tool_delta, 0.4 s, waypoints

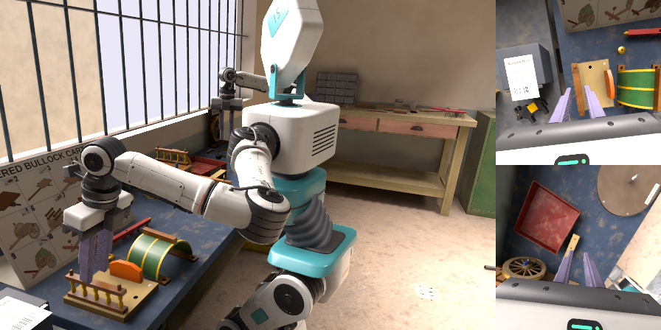R -80 346 1464, 0 100 0, 100 0 -8, 26. L -299 438 617, -19 98 7, 35 0 94, 32. Base. Camera 1334, 1 31 95, 100 -4 0

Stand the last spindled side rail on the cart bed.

L494500521500500500500 B500500500
